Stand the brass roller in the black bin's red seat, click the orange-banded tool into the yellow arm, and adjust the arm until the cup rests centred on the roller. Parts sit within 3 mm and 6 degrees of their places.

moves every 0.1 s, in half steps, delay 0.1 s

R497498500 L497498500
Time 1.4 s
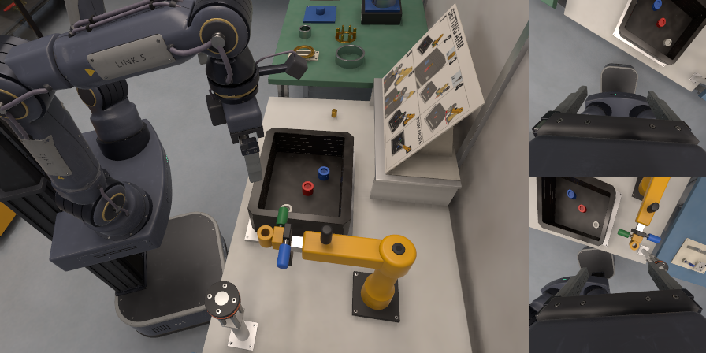C552 R485606348500600500523500403110e409563350 L454610437500600500524500403110e385565473

B505501495
B518504484
B533507470
B541508463
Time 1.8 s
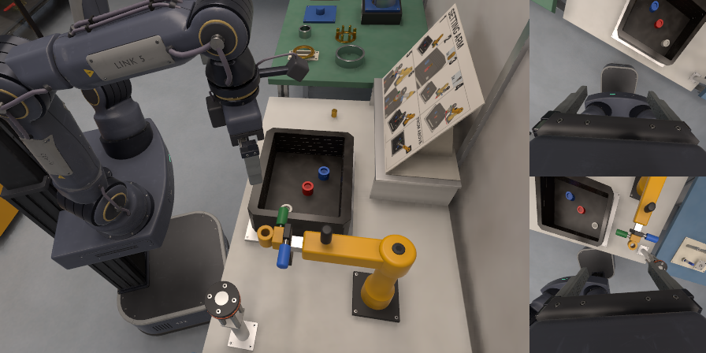C552 R487606346500600500520500402110e411563351 L458609436500600500521500402110e389565473

B538507465
B527505476
hold
L487496498
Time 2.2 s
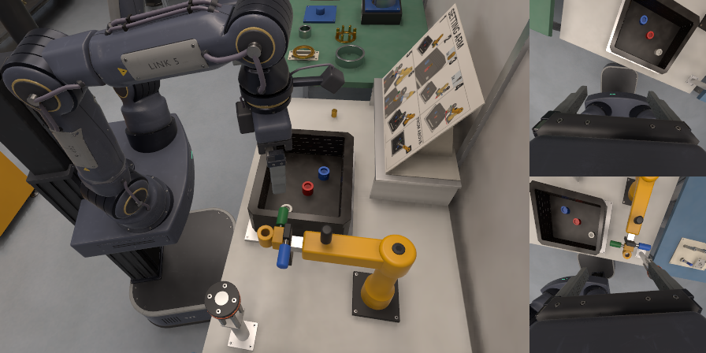C552 R496606342499600500512500401110e419563353 L475610434499600500513500401110e409565477

hold
hold
hold
hold
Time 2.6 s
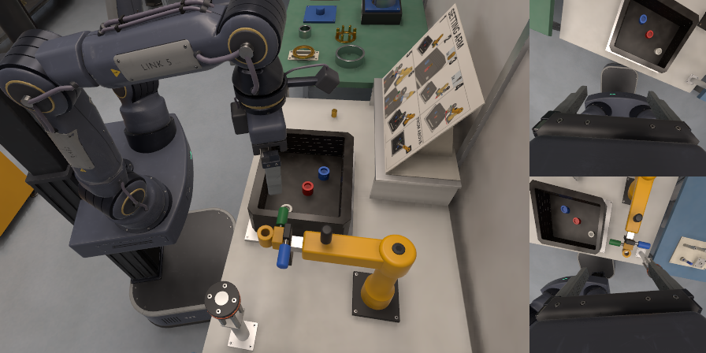C552 R495606342500600500512500401110e419563353 L474610434500600500513500401110e410565477

hold
R483504483502496496486 L508512511500502497460
R471512464502494493500 L526530525500506497460
R453518442503490489500 L542548538499508496460
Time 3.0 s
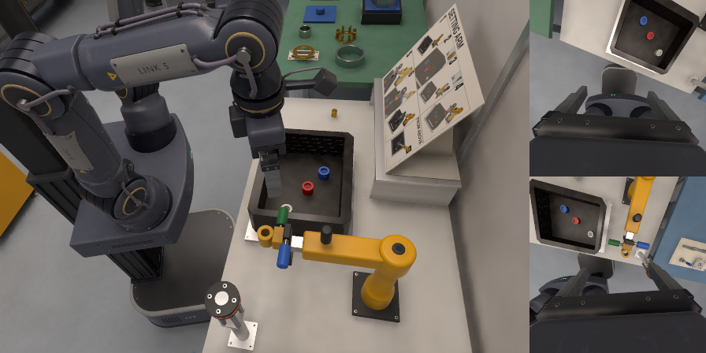C552 R494607340501600501514501401110e418563351 L475612435501600500512500401110e410565477

R443524430503486486500 L554560548500510494460
R438528421505484485500 L558564552500510492460
R438530418505484485500 L561568555500510492471
R437528417503484486500 L561570558500512492500
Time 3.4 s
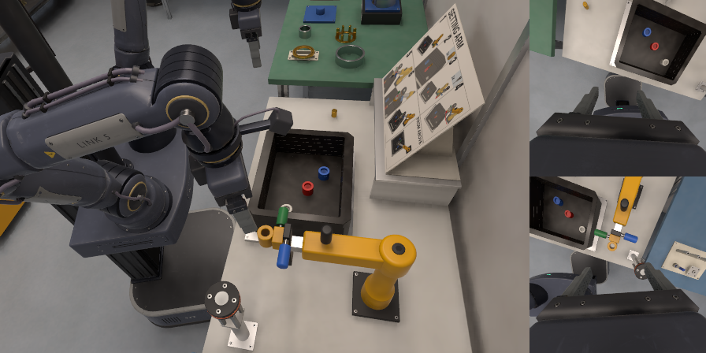C552 R482612325512599504524501403096e402572321 L487624445505600499505499400062e413566479

R435530418503484486500 L564570561500512492500
R438538421503484486500 L562570559499512493500
R442550425503486486500 L562568556497510491500
R456568440503488489500 L564570558499510490500
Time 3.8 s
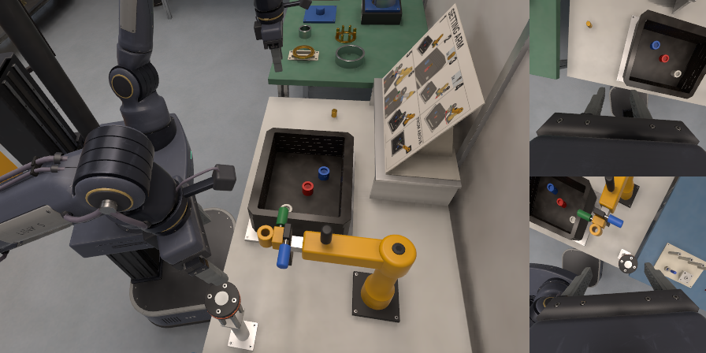C552 R470620308522597508535500406096e386589302 L501639457509600498496499400046e420569481

R471578458503490492500e453568468 L562568556500512492500
R488580476503494494500e469556474 L564570558500512492500
R499570490500496497500e483538483 L564570558499512490500
R504550502 L562568556499512490500
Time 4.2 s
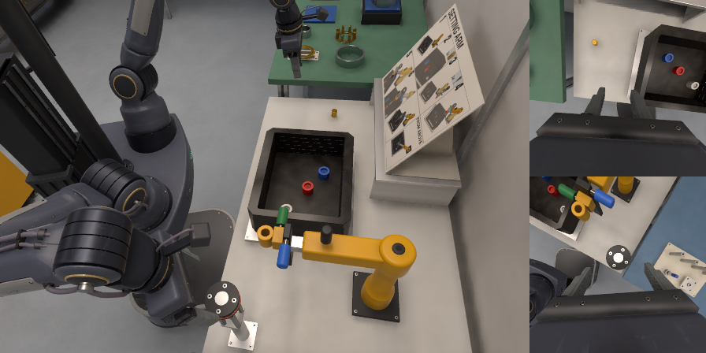C552 R465636300527595512541500409096e375604295 L514654468515599497488499401046e430574483

R503532506 L564570558500512492500
R500514503 L561568555500510492500
L560570554499510493500
L557578548499510493500
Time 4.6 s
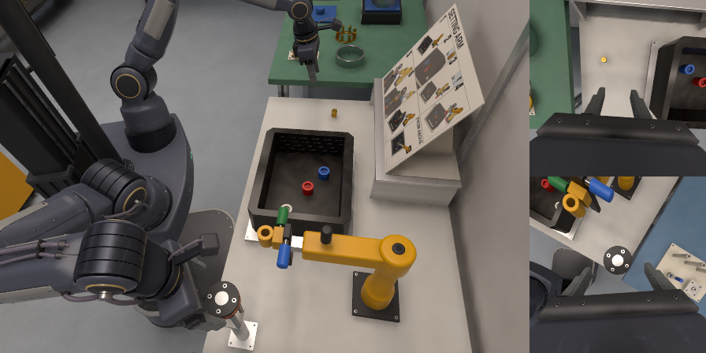C552 R466643300527596512541500409096e374606293 L528669480520598495479499402046e442583487

L553584541499508493500
L545588529500506494500
L536588521500504494500
L527580510
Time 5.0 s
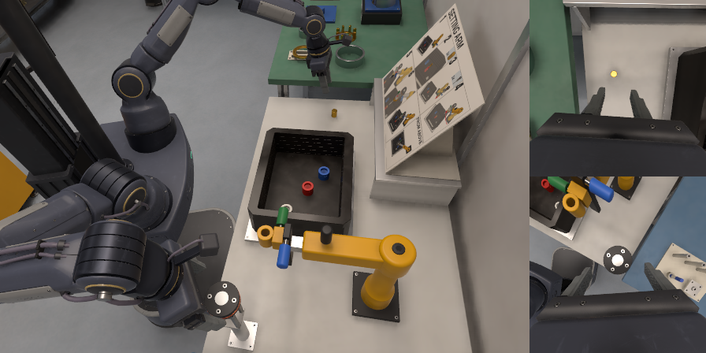C552 R466643300527596512541500409096e374606294 L539687487522597493474500404046e453596492

L517566506500502497500
L510546502
L506532500
L503516500
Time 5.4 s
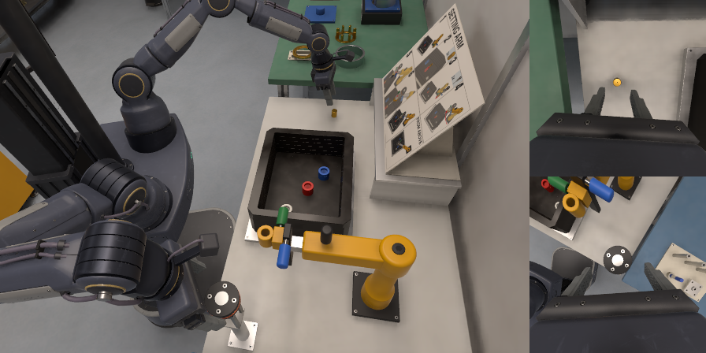C552 R466642300527596512541500409096e374606294 L543700488524597493472500404046e459606492

hold
hold
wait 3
L496496501
R496496501
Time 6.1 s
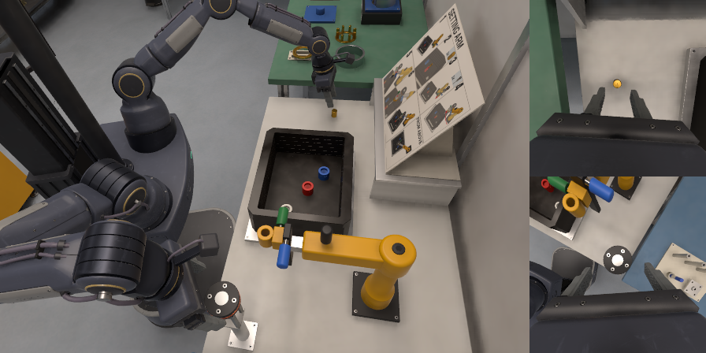C552 R466643300527596512541500409096e374606294 L543701488524597493473500404046e460607492

hold
hold
hold
R504514504501500499484 L504520499500500500490
R508530506 L510540499
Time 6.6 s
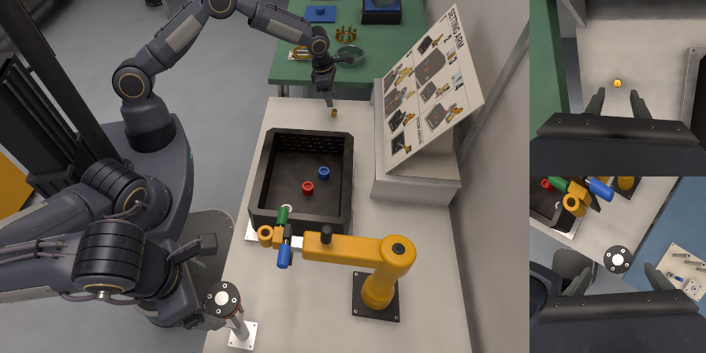C552 R466642300527596512541500409096e374606294 L543701488524597493473500404046e460607492

R515544507 L513552499
R514550509e510514487 L511550500
R513548507e510516487 L510542499
R510542507e510514490 L506532497
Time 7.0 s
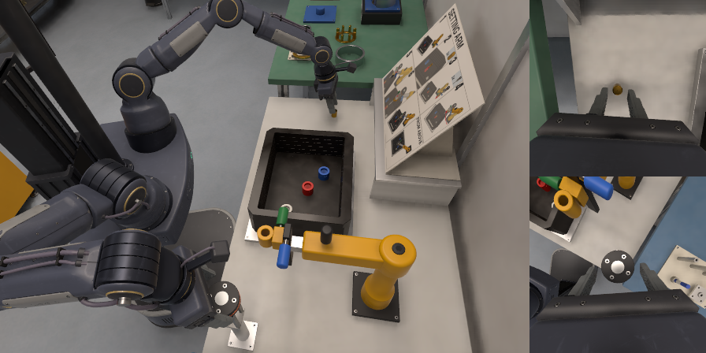C552 R469651301527595512541500409080e375608292 L545711488524597493472500404036e464614492

R508532506e507508493 L503516500
R504520504e506506494
R500510503
hold
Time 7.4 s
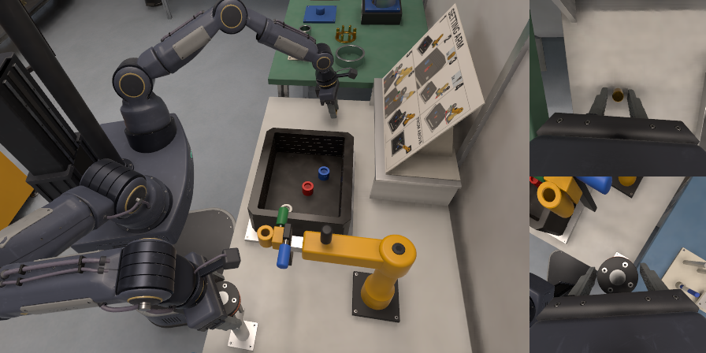C552 R471658302527595512541500409080e377610290 L546715488524597493473500404036e465618491

hold
R499498501500500500460 L497498500500500500464
R499498501500500500460
R499498501500500500460
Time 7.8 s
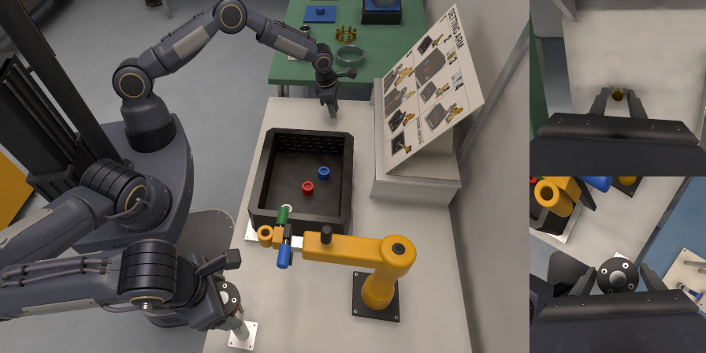C552 R471659302527595512541500409079e377611290 L546715488524597493473500404036e465618491

R497498500500500500460
R496498501500500500490
R496498501500502500490
R497498503500500500490
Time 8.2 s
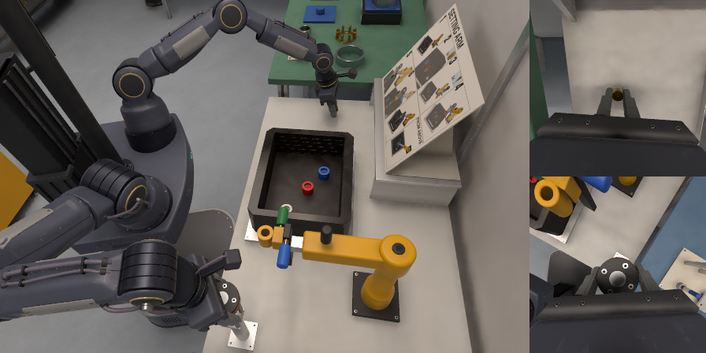C552 R471659302527595513541500409064e377611290 L546715488524597493473500404019e465618491

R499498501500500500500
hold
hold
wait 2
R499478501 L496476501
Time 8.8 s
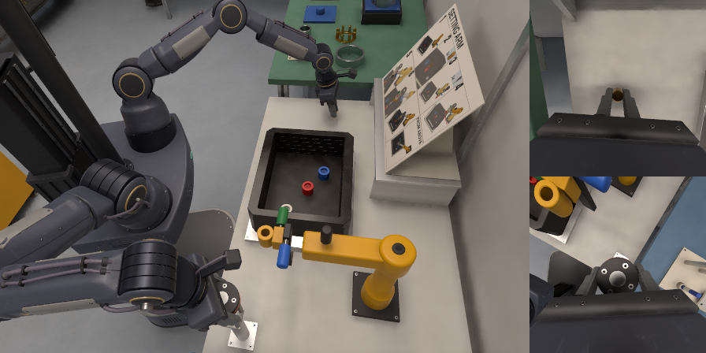C552 R471659302527595513541500409064e377611290 L546715488524597493473500404019e465618491

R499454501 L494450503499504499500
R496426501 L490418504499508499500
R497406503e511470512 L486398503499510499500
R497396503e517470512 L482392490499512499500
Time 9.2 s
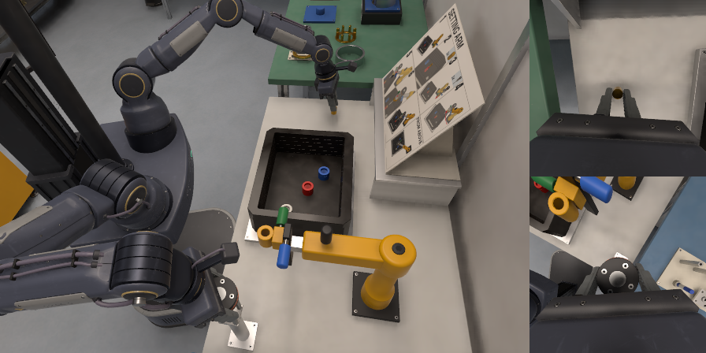C552 R471651302527595513541501409064e377607292 L545706488524597492470500405020e462611492

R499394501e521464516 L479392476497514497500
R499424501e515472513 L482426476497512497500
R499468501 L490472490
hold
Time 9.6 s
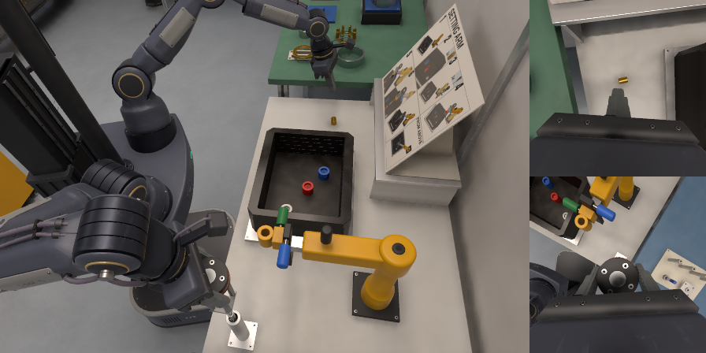C552 R471631302527595513541500409064e381601295 L542685485526596489462500408000e454599493

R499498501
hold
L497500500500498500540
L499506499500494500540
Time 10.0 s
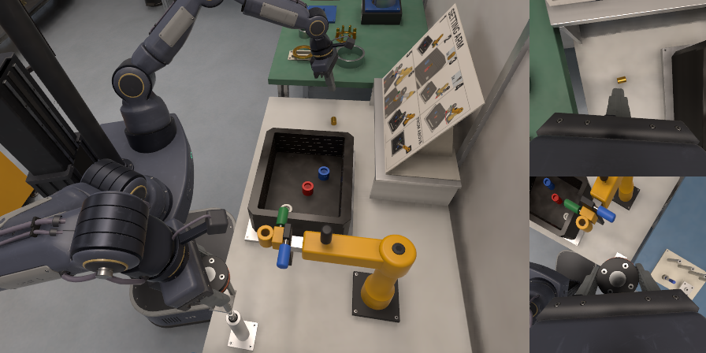C552 R471631302527595513541500409064e381601295 L542685484525596489461499408000e454599493

L500514494500488497540
L500526489500480497540
L500534486500472497540
L502538484501470499531
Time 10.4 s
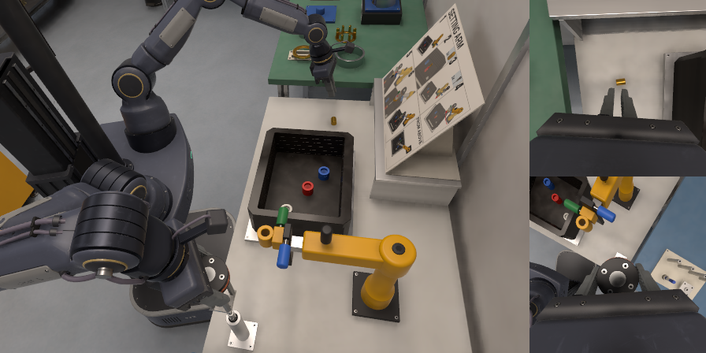C552 R471631302527595513541500409064e381601295 L542690482527596492472500404019e455599491

L503538486501472499500
L503544489499478499500
L502548496499486499500
L501540499
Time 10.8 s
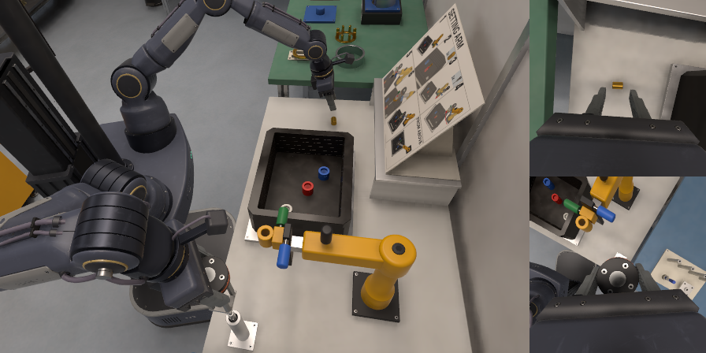C552 R471631302527595513541500409064e381601295 L543699479529596497490500401043e458601485

L500526500501498499500
L499512501
hold
hold
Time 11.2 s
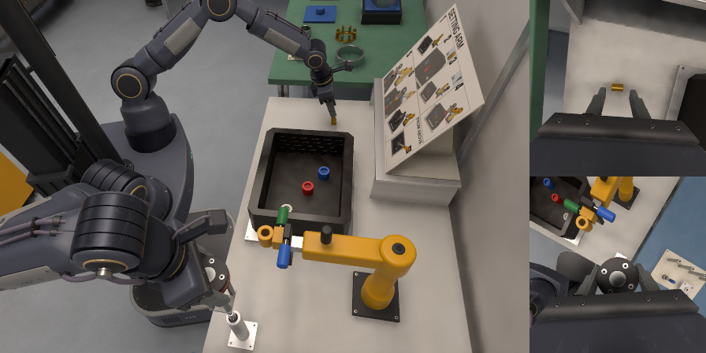C552 R471631302527595513541500409064e381601295 L543704479530595498491500400043e461604484

L499498501
L499500501500500500494
L500512500499502501500
L501528501499506501500
L504536502500508500500
L504538502500506500500
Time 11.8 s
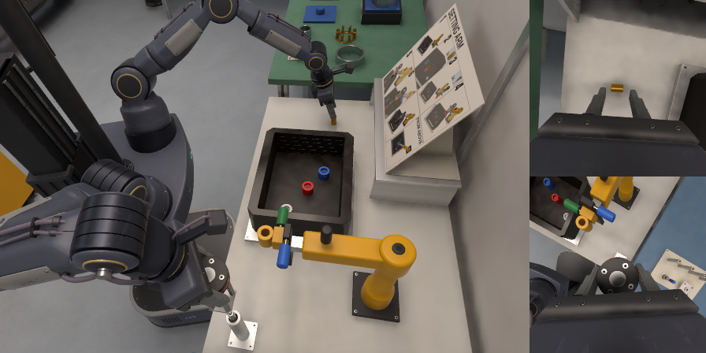C552 R471631302527595513541500409064e381601295 L543707479529596497490500401042e462606485

L501536501500504500500
L500534500
L500526500
L500520500
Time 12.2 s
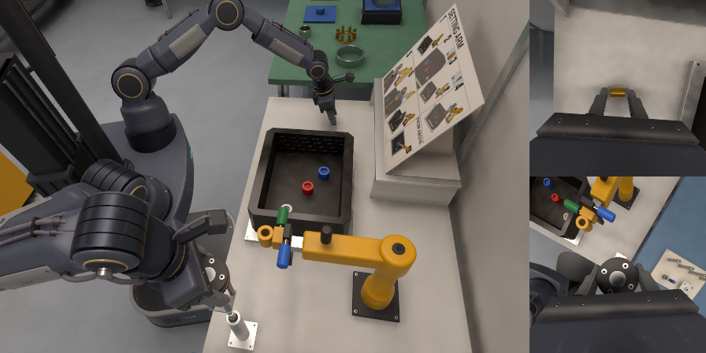C552 R471631302527595513541500409064e381601295 L544715479529596496486500401037e465612485

L500508503
hold
hold
L499498501499500499463
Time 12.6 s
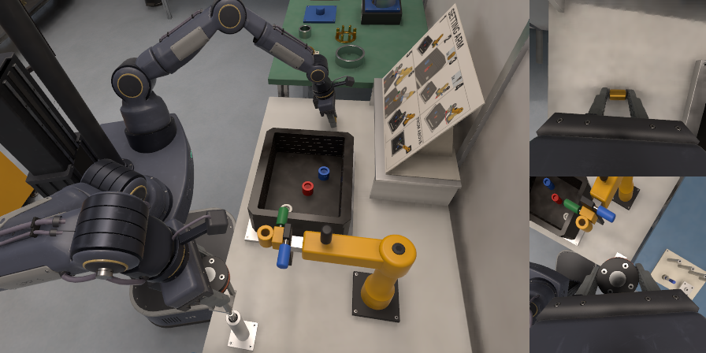C552 R471631302527595513541500409064e381601295 L545717479529596496486500401037e466614485

hold
hold
hold
hold
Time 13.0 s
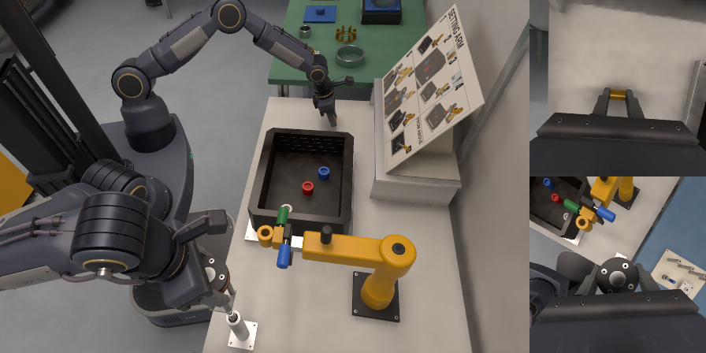C552 R471631302527595513541500409064e381601295 L545717479529596496486500401028e465613485

hold
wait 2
L494482503500498500500
L489468508500494500500
L478470521500486500500
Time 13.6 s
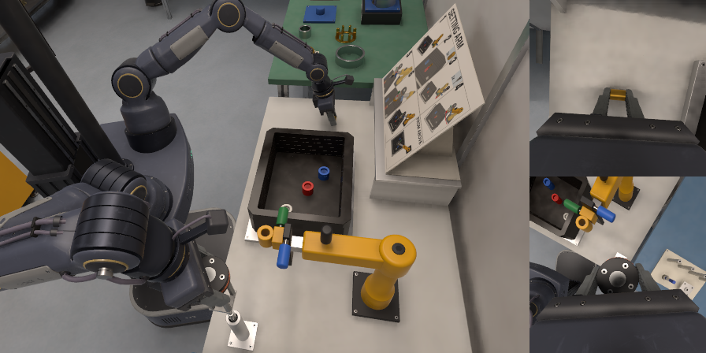C552 R471631302527595513541500409064e381601295 L544715479529596496487500401027e465613485

L467484535500478500500
L464496540500474500500
L467502540501474501500
L472510532501478501500
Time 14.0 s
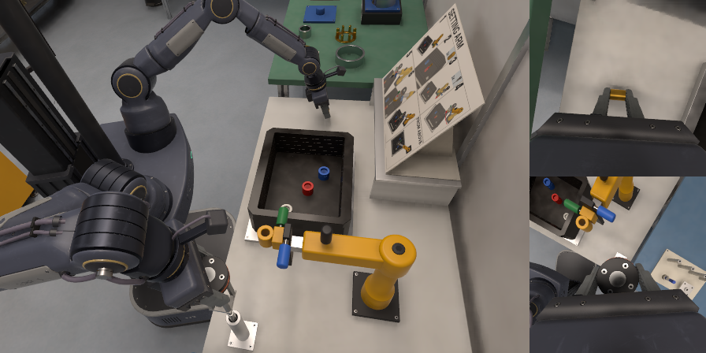C552 R471631302527595513541500409064e381601295 L538713486529596501503500400027e462606486

L480516525500482500500
L487520515500488500500
L494520508500492500518
hold
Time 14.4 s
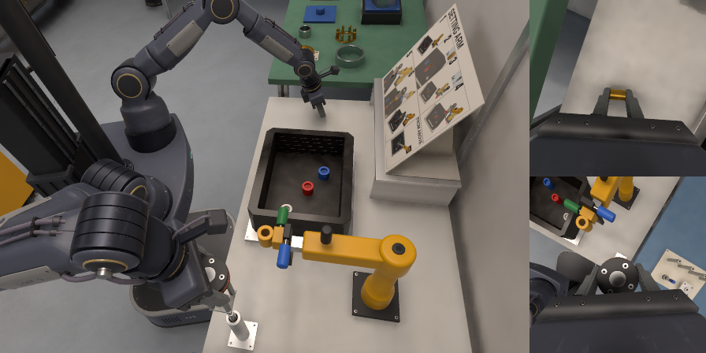C552 R471631302527595513541500409064e381601295 L535716490528596504514500401027e461605485

L497502500
hold
L499500501
hold
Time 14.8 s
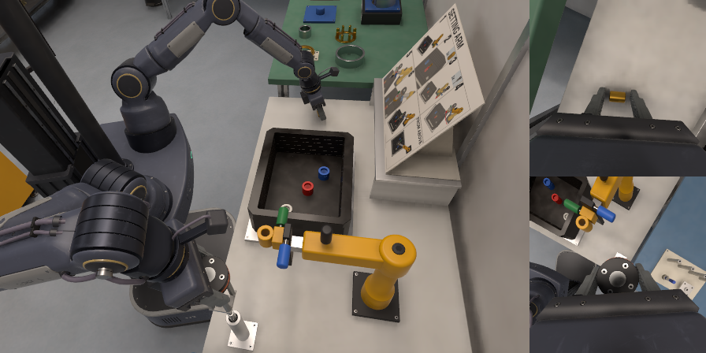C552 R471631302527595513541500409064e381601295 L535717490529596505515500401045e462606485

hold
hold
hold
hold
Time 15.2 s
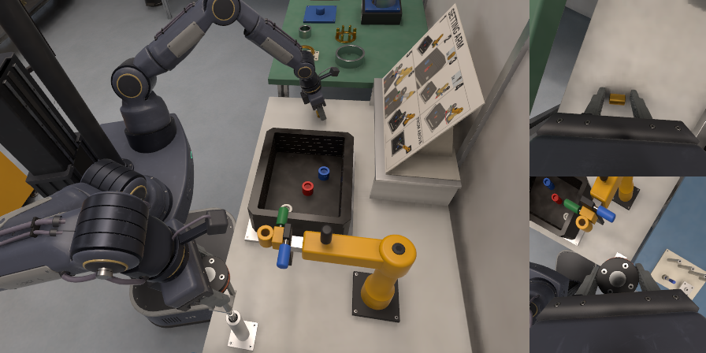C552 R471631302527595513541500409064e381601295 L535717490529596505515500401045e462606485

L499476501
L499458501501498499500
L500458500503486497500
L500476500503474497500
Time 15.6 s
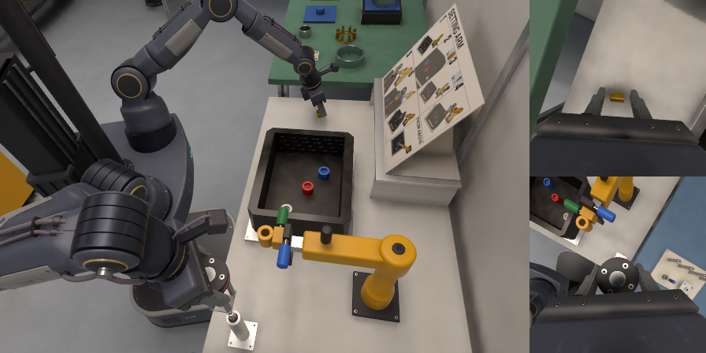C552 R471631302527595513541500409064e381601295 L535712490529595506517501401045e461604484

R499496501 L500490500504466496500
L500496500504464496500
L500496500504462496500
L499496501507462496500
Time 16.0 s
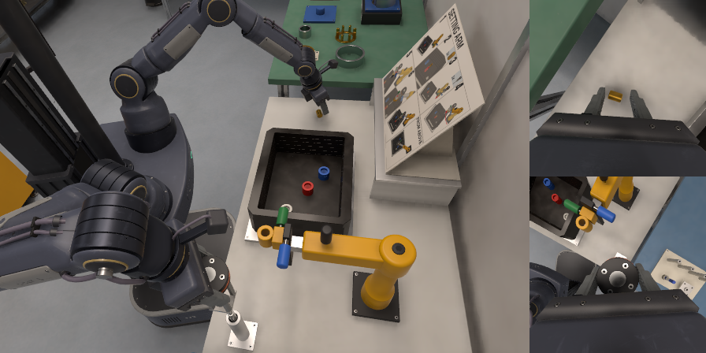C552 R471631302527595513541500409064e381600295 L535710490529594515540503409045e461601475

L500496500507464496500
L500498500506464494500
L499498501506464494500
L497498500504464496500
